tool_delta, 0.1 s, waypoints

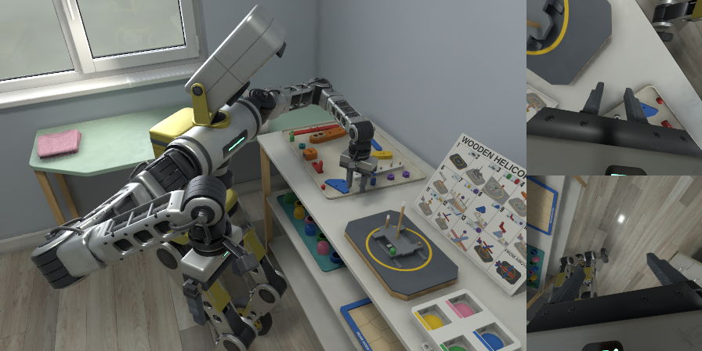R -103 577 476, 0 100 0, -49 0 -87, 110. L 276 805 1089, 0 100 -1, -78 1 62, 37. Base. Camera 917, -2 57 82, 100 4 0

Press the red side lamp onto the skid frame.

R500499500 L459584517500500441500 B499500500
